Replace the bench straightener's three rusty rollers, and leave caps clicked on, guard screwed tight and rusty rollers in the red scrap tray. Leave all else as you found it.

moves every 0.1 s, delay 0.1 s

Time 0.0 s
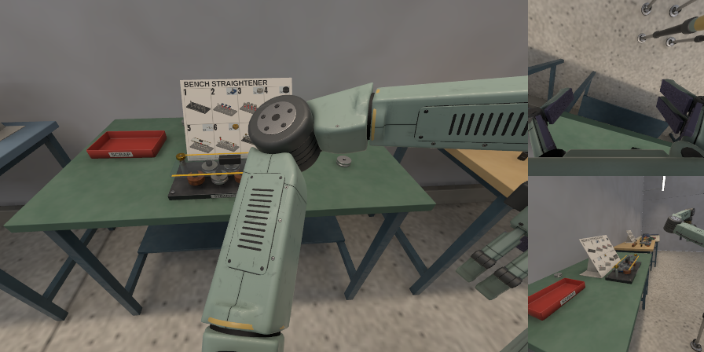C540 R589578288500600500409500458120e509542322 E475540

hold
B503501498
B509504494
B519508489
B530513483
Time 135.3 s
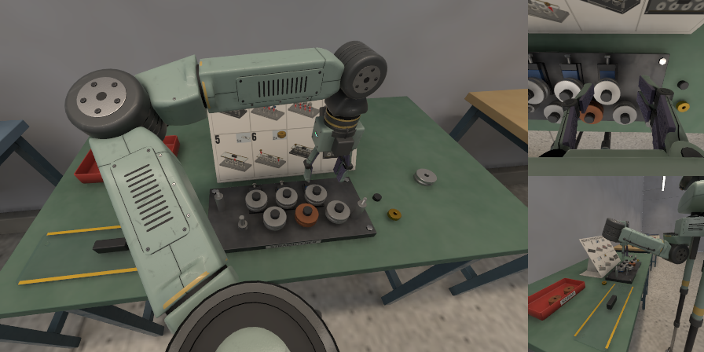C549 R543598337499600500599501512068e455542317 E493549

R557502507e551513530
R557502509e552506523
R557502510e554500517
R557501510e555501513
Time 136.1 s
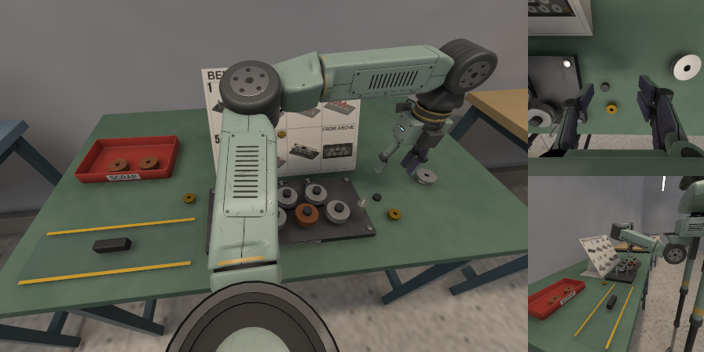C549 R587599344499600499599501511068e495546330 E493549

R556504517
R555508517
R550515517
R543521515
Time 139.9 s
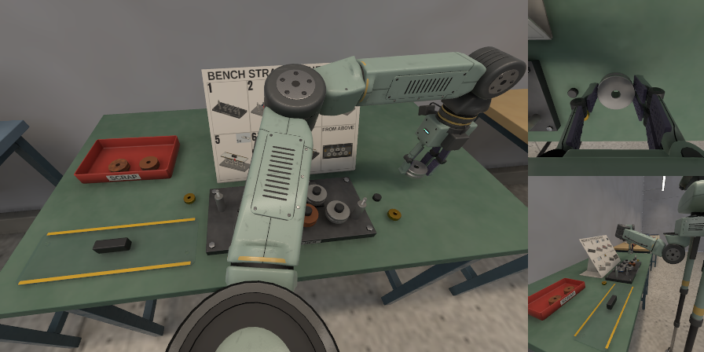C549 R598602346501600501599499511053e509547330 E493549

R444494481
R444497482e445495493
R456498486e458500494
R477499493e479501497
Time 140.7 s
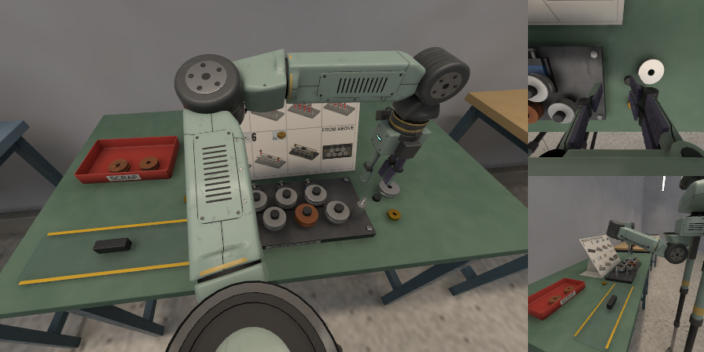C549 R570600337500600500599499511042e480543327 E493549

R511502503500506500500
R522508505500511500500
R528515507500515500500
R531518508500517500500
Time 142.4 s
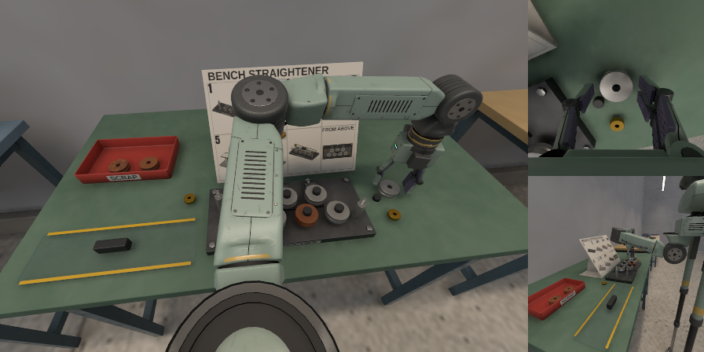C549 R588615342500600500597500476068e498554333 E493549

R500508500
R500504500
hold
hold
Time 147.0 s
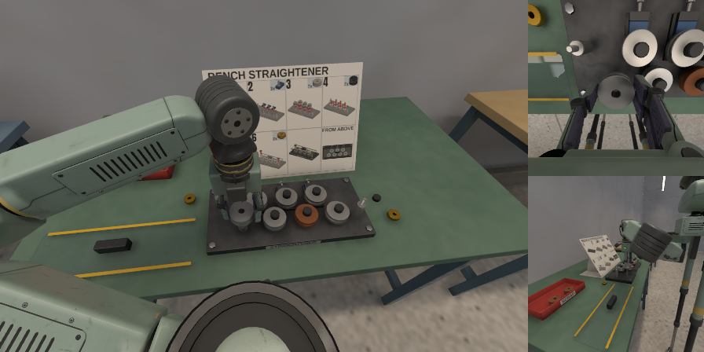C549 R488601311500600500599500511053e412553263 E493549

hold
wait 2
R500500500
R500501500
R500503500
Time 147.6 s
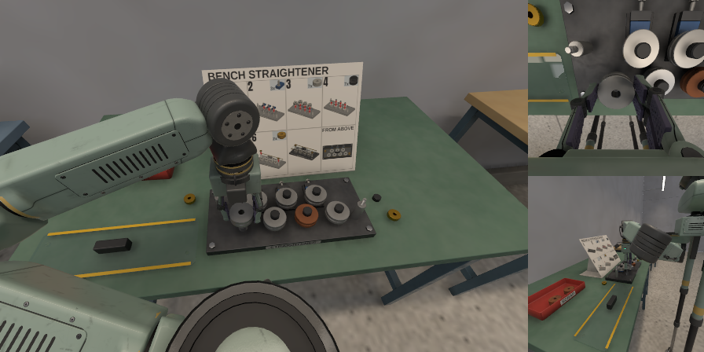C549 R488601311500600500599500511053e412553263 E493549

R500504500
R500505500
R500505500
R501506499
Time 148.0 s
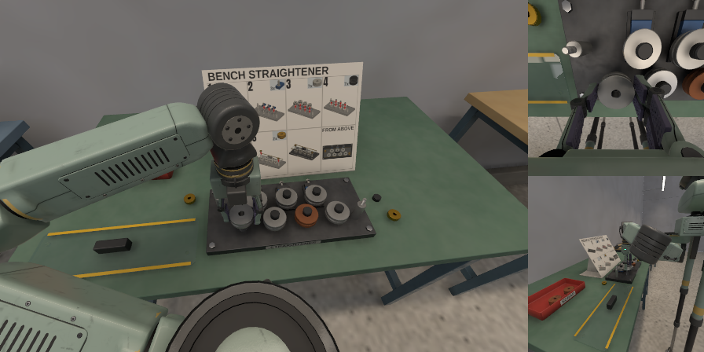C549 R488603311500600500599500511053e412554263 E493549

R501505499
R500505499
R500505499
R501505500
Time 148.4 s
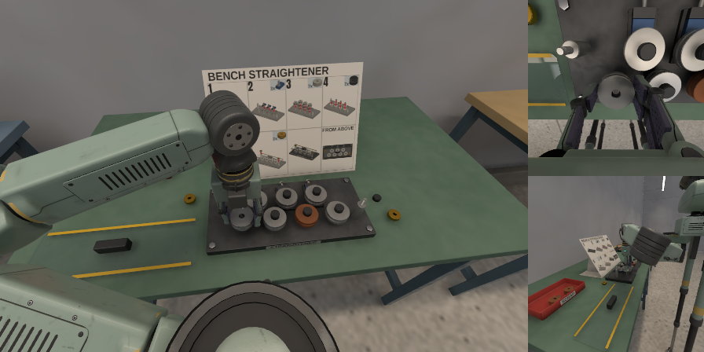C549 R488605311500600500599500511053e412555263 E493549

R501505500
R501506500
R501505499
R501506499500499500510
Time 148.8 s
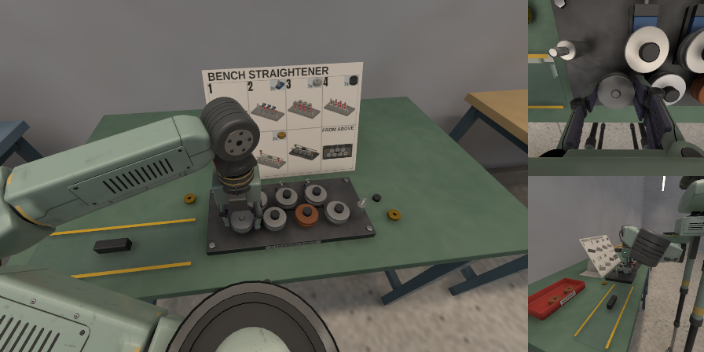C549 R488608311500600500599500511053e412556264 E493549

R501504499500499500509
hold
hold
hold
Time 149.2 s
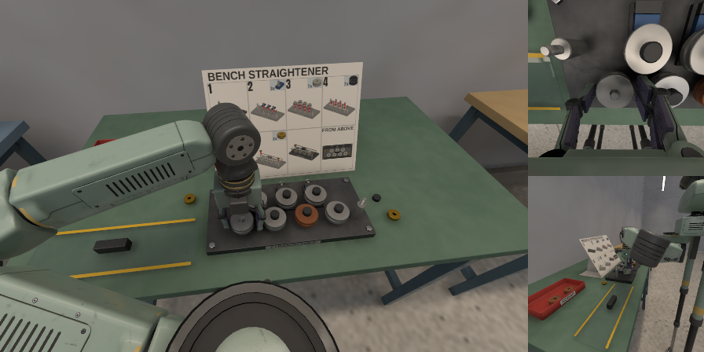C549 R488609311500600500599500511062e411556264 E493549

hold
R499490501
R500481501500500500472
R505475501
R513475501
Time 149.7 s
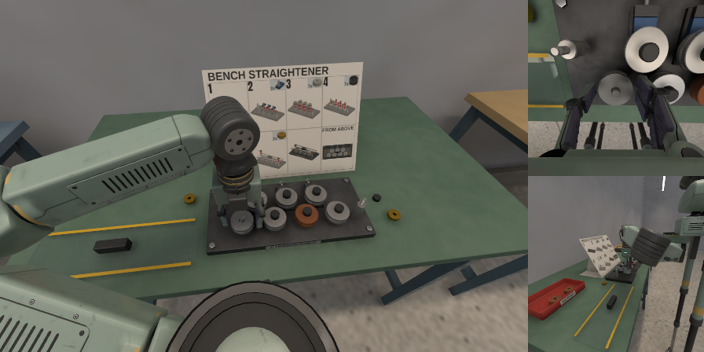C549 R488604311500600500599500512058e412553264 E493549

R527479503
R540486505
R551492506
R554496507e532485556
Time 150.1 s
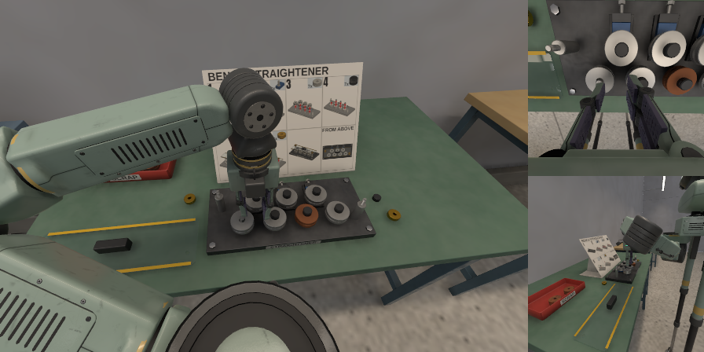C549 R500597312499600500599501511034e421542278 E493549

R552499507e533497557
R549501506e533505555
R537503504e527508542
R524505503e517509527
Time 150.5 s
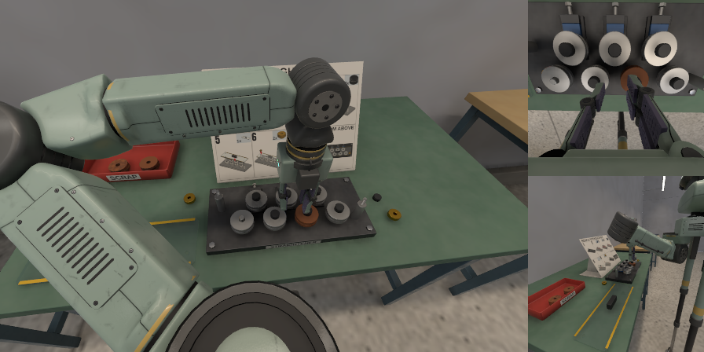C549 R519596314499600500599501511034e431541295 E493549

R512504502
R504502501
hold
hold
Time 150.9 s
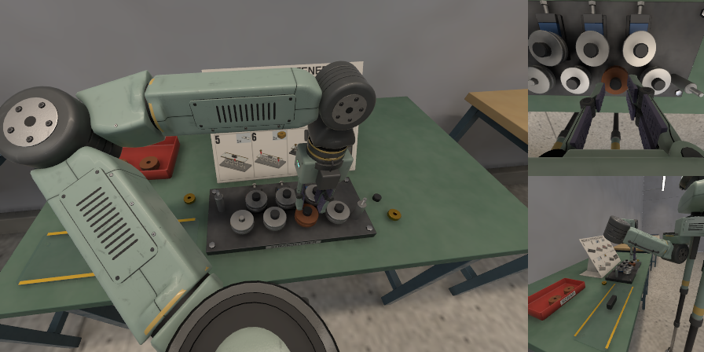C549 R526597315499600500599501511034e437543303 E493549

R500504500500500499500
R500509499
R499513499
R499513500
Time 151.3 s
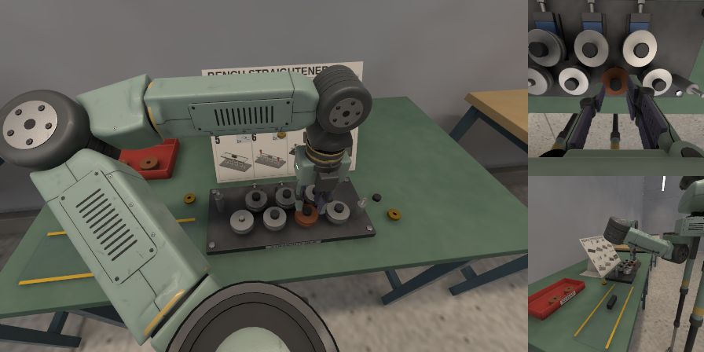C549 R525600315500600500599500512034e436545303 E493549

R500510500
R500506500
R500503500
hold
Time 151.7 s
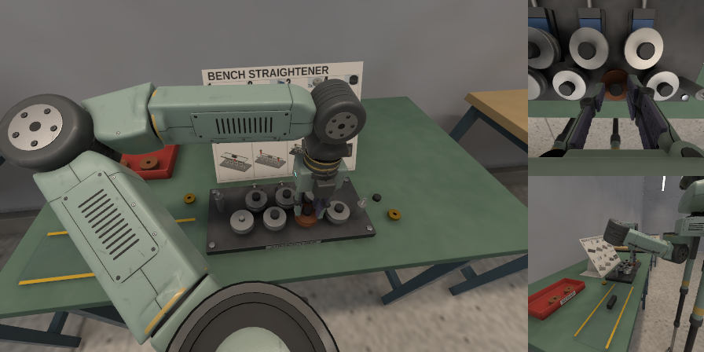C549 R525603315500600500599500512034e435546303 E493549

hold
R500500500500500500478
hold
hold
hold
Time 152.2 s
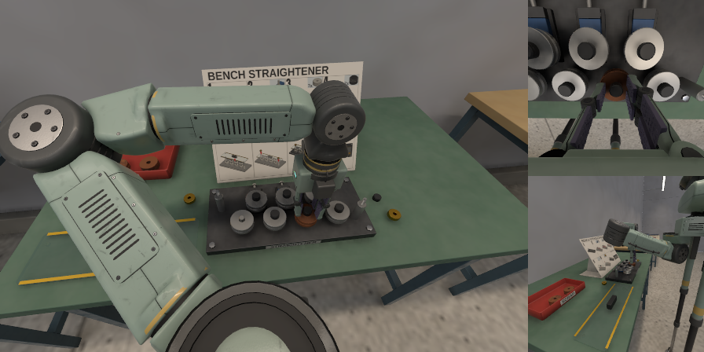C549 R525604315500600500599500512026e435546303 E493549

hold
hold
hold
hold
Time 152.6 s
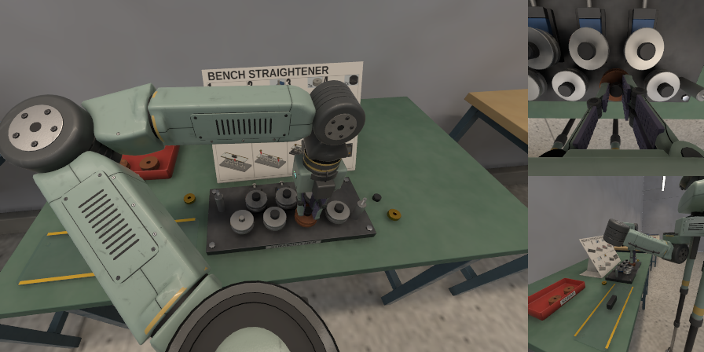C549 R525604315500600500599500512019e435546303 E493549

R500500500500500500490
hold
hold
hold
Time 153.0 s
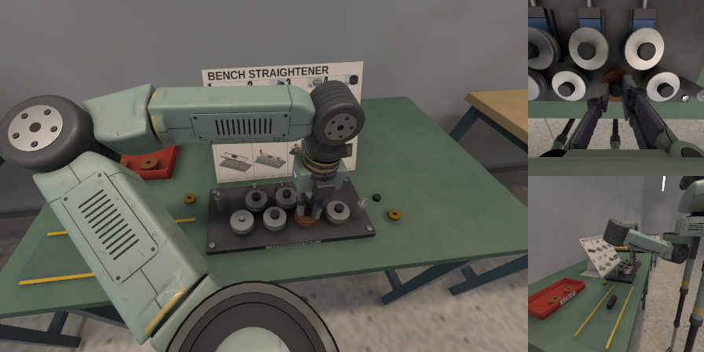C549 R525604315500600500599500512019e435546303 E493549

hold
R500497500
R500493500
R500486500
R497482500
R487482499
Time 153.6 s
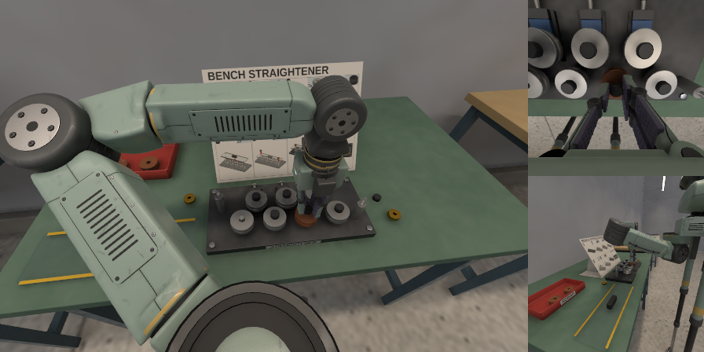C549 R525601315500600500599500512019e436545303 E493549

R474485497
R460490495e467516468
R451495494500500500500e464522460
R447499494e465522453
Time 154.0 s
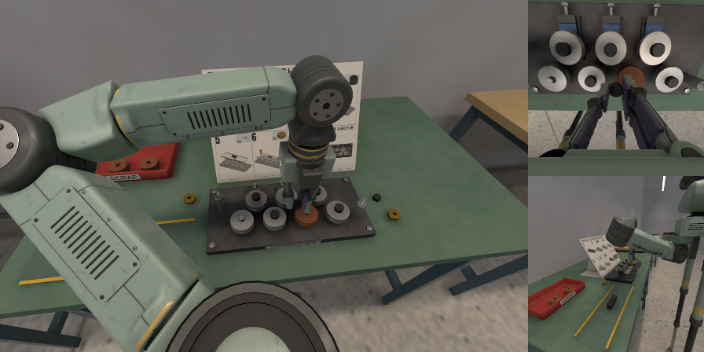C549 R516595314501600500599499512019e428547294 E493549

R447502494e469510443
R452506494e477503443
R459510495e484497446
R474513497e491500465
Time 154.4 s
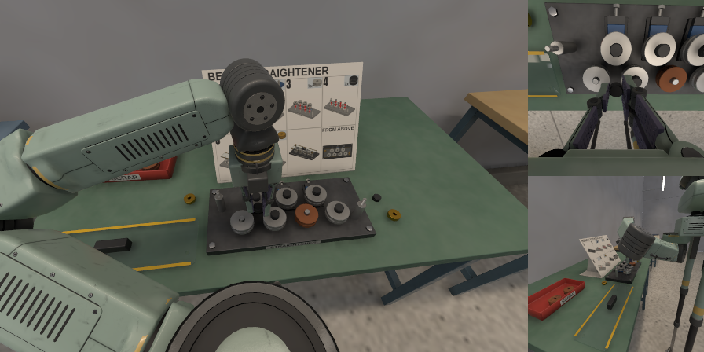C549 R495595312501600500599499512019e415553272 E493549

R487514499e495503483
R497510500
R500504500
hold
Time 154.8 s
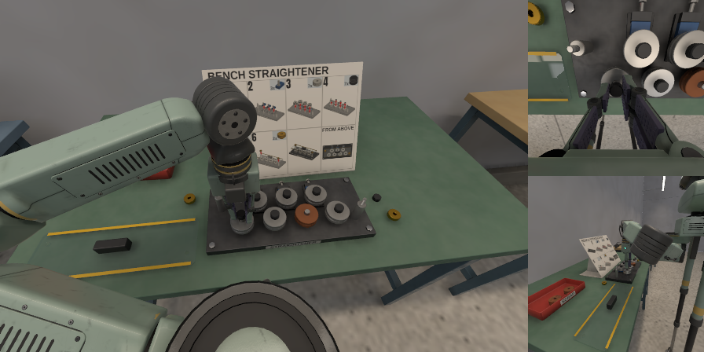C549 R488600311501600500599499512019e412554263 E493549

hold
hold
R500501500
hold
R500503500
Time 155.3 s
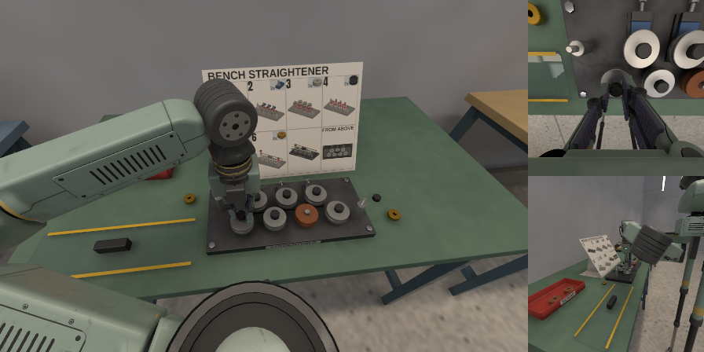C549 R488601311501600500599499512019e412554263 E493549

R500505500
R500507500
R500506500
R500506500
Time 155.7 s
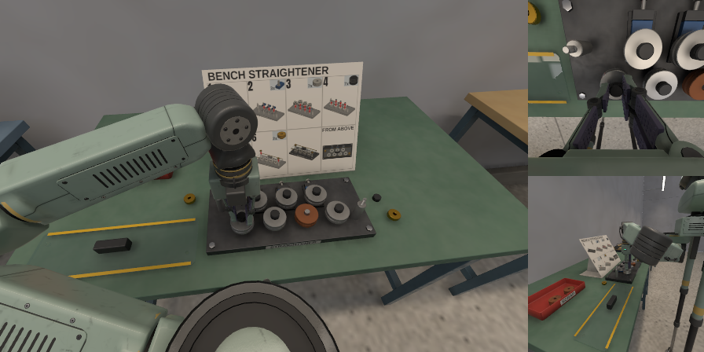C549 R488603311501600500599499512019e412554263 E493549

R500506500
R500506500
R500507500
hold
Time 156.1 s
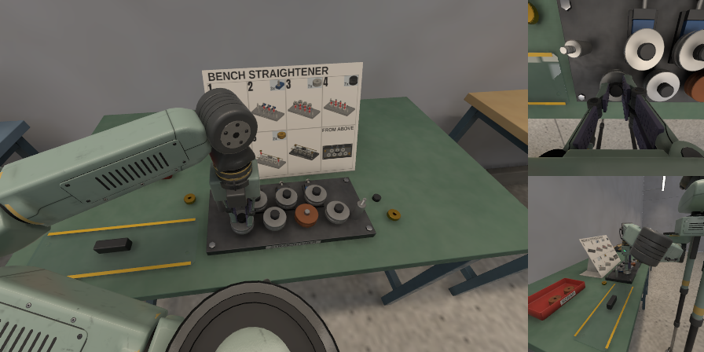C549 R488604311501600500599499512019e412555263 E493549

hold
R500503500
R500499500
hold
hold
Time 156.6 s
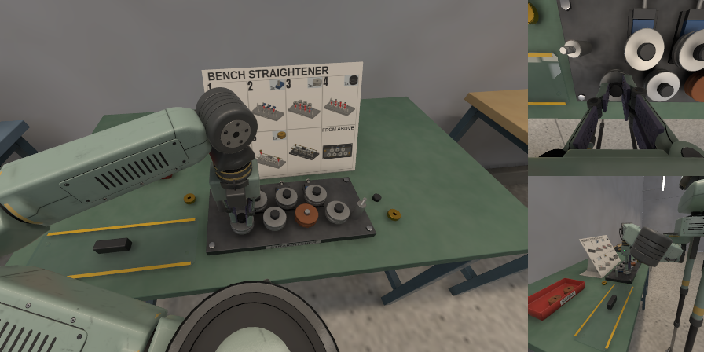C549 R488604311501600500599499512019e412555263 E493549

R500498500500500500515
hold
hold
hold
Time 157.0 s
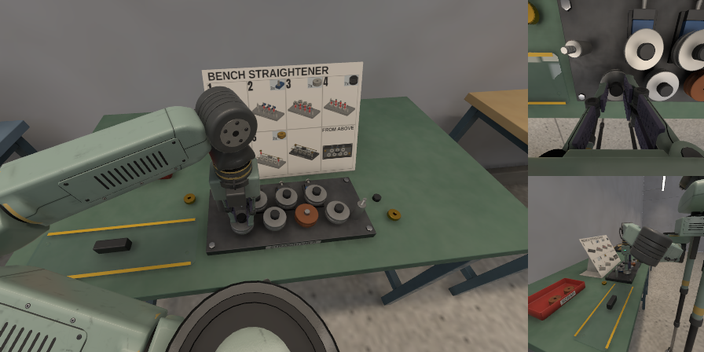C549 R488603311501600500599499512031e412555263 E493549

hold
hold
R500499500
R500492500
R502484500500500500528
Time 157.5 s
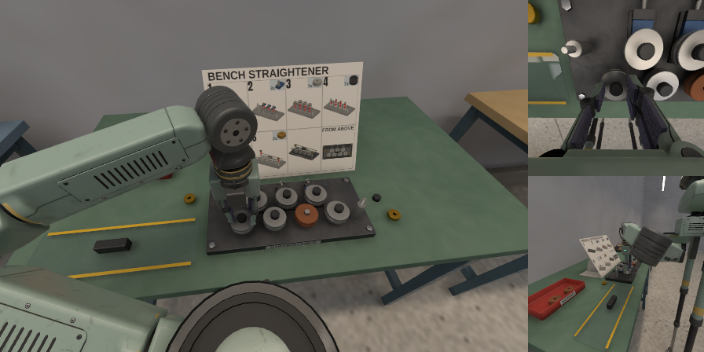C549 R488603311501600500599499512034e412555263 E493549

R508480501
R517482502
R531487504
R543493505
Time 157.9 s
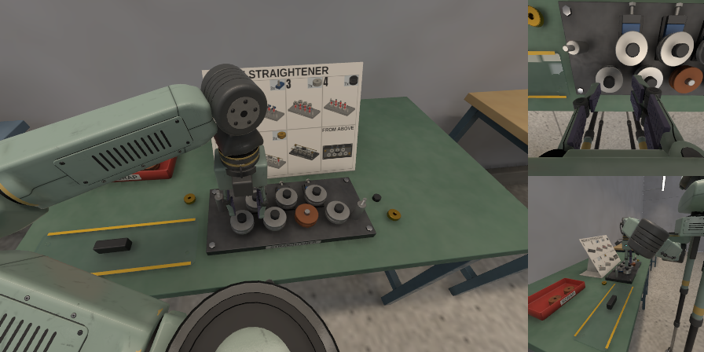C549 R492595311501600500599499512052e414550266 E493549

R550499506e527479548
R552502506e530493557
R551505506e532497555
R546506505e532501549
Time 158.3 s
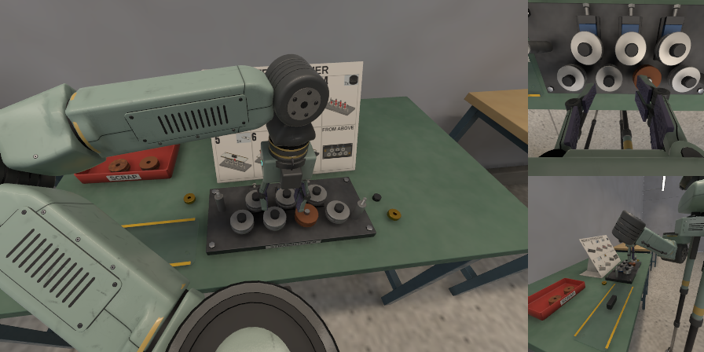C549 R512595314500600500599500512062e424541285 E493549

R535507504e525509540
R522507503e516510526
R510506501e507506512
hold
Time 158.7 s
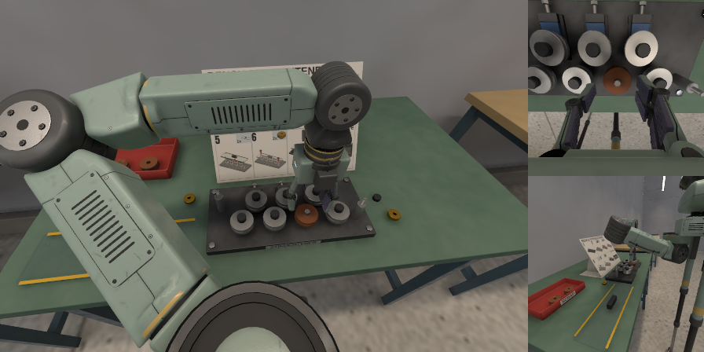C549 R525598315500600500599500512062e435543302 E493549

hold
hold
R500506500
R500513500500501500500
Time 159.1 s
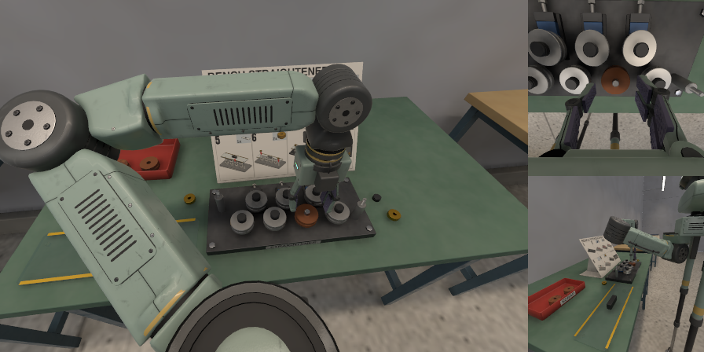C549 R525599315501600500599499512062e436544303 E493549

R499523501
R500528501
R500522500
R500511499
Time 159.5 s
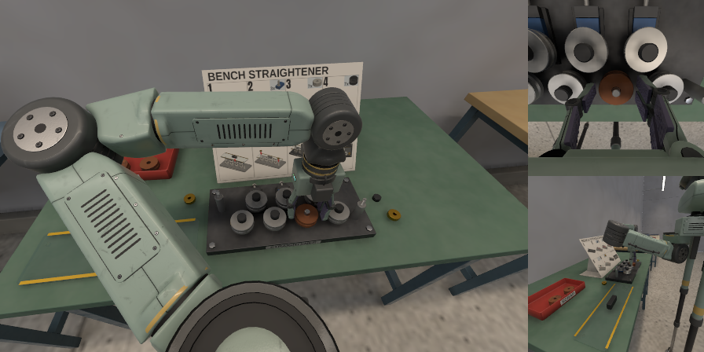C549 R525608315500600500599500511062e435547304 E493549

hold
hold
hold
R500500500500500500480
hold
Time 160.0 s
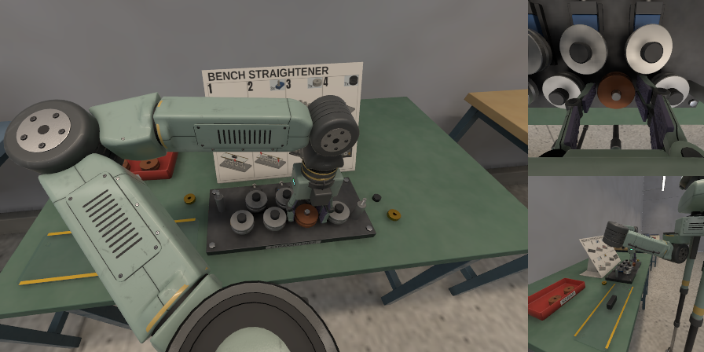C549 R525609315501600500599499511062e435548304 E493549

hold
hold
hold
hold
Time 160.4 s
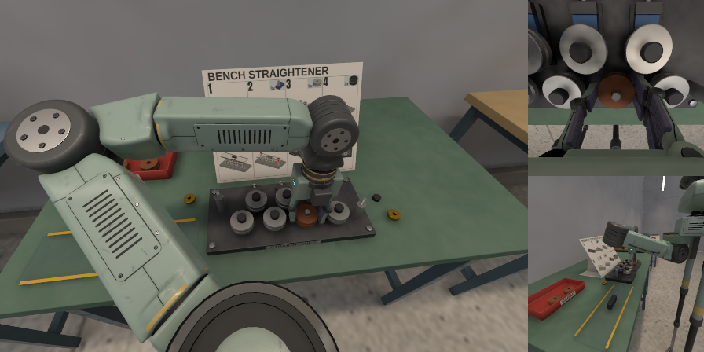C549 R525609315501600500599499511053e435548304 E493549

hold
hold
hold
hold
R500490500
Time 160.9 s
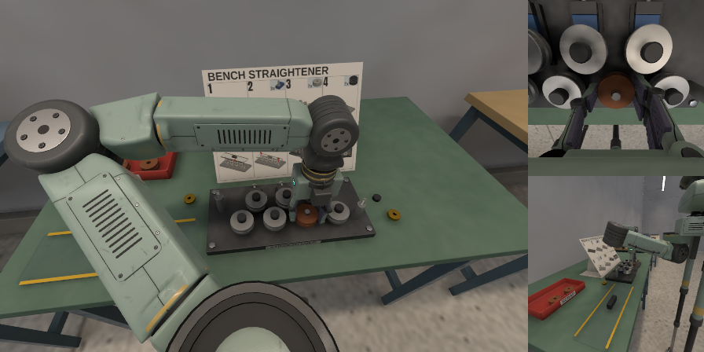C549 R525609315501600500599499511053e435548304 E493549

R500479501
R496465502
R490458503e494490488
R474461508e484498480
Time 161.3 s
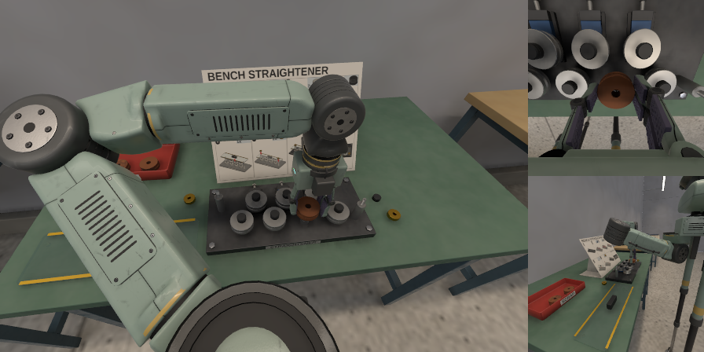C549 R524597316501600500599499511053e434544301 E493549

R461469512e476506473
R451484515e471515469
R447493517e470511461
R445500519e474505457
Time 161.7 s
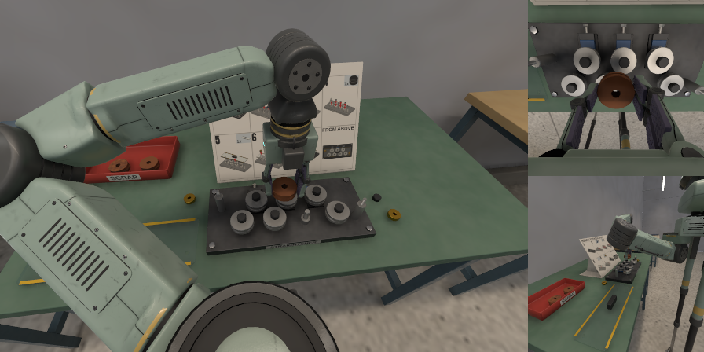C549 R508589320501600500599499511053e426547292 E493549

R444502520e479503459
R446503521e484499462
R447503522e487501468
R447502523e490504475
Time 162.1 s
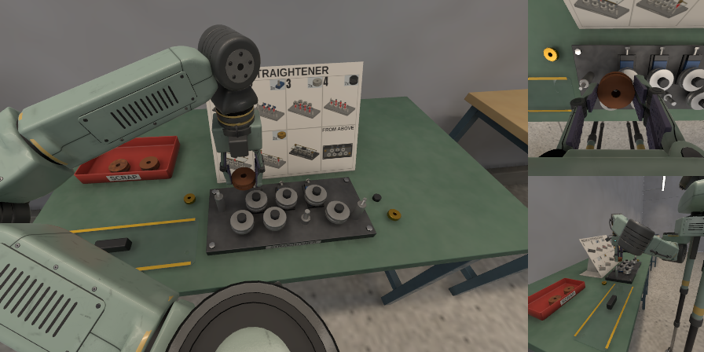C549 R486590329501600499599499511053e417549276 E493549

R446503524e494496476
R446503525e496495481
R447503525
R449503526
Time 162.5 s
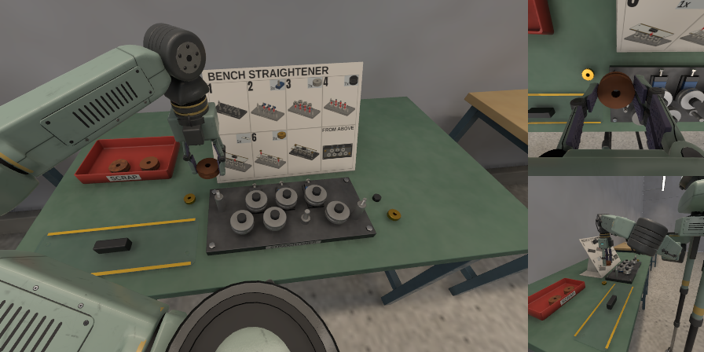C549 R464592339501600499599499511053e414549266 E493549

R450503528
R449503529
R450503530
R451503531
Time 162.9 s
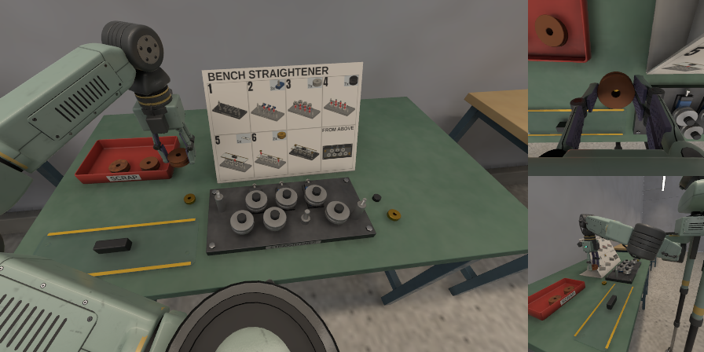C549 R444593350501600499599499511053e413552267 E493549

R452503532
R451503533
R452503533
R453504534
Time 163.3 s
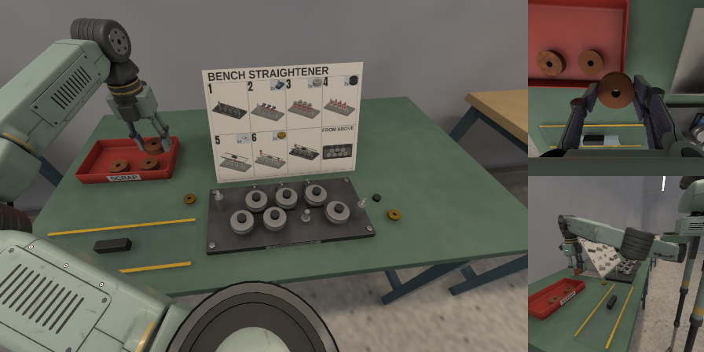C549 R421595364502600499599498511053e416554277 E493549

R455506534
R458512534
R464517530
R475520522
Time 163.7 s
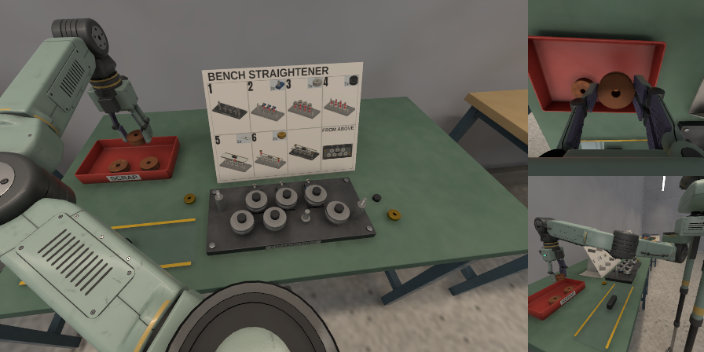C549 R406599376502600499599498511053e421556288 E493549

R488518512
R496511505
hold
hold
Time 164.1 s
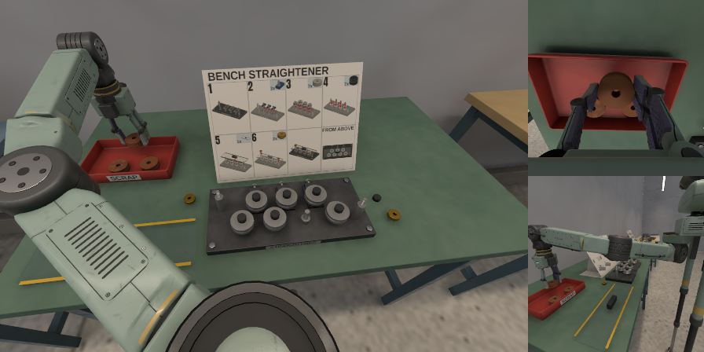C549 R401605380501600500599499511053e424560295 E493549

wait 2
R500505500
R500511500
R500517500
R500518500
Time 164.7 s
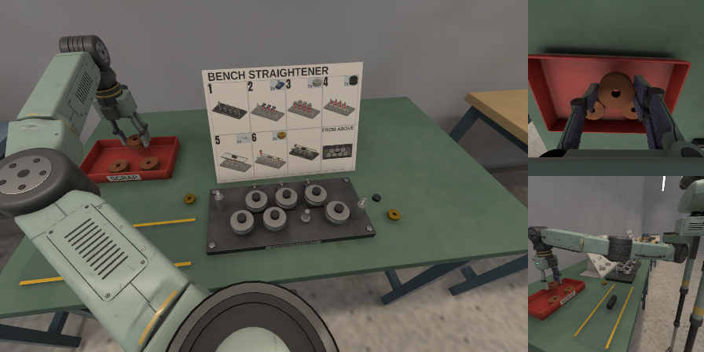C549 R401607381500600500599500511053e424561294 E493549

R500520500
R500518500
R500513500
R500508499500500500511
